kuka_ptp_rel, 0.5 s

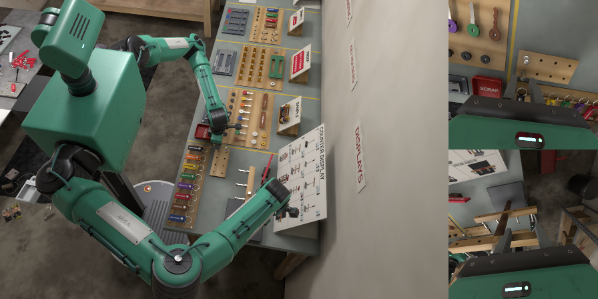R joints 101 29 -117 91 110 -75 -126, 588 -149 285, -21 0 -98, 0 -100 0, 50. L joints 32 54 -71 119 47 -80 -117, 389 247 74, 0 0 -100, 0 -100 0, 26. Torso joints 829. Base. Camera 538 -515 1299, -8 51 -85, 99 17 1

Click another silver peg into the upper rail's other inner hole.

L: PTP_REL {A1 -1.66, A2 -1.76, A3 -1.45, A4 -4.34, A5 -2.45, A6 3.14, A7 -1.13}
